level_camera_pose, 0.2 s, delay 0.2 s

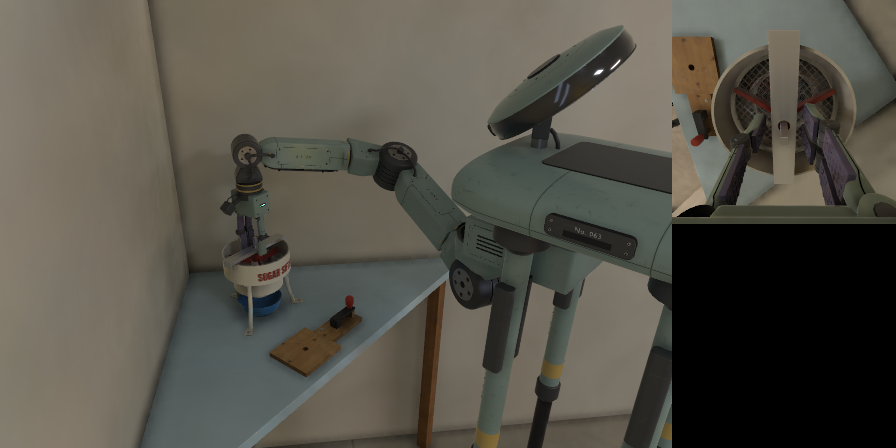R -212 606 1162, 0 100 0, -78 0 63, 43. Base. Camera 800, 0 43 90, 100 1 0
R447651540500600500422500563043 B500500500

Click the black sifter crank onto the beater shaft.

R447648540500600500422500563045
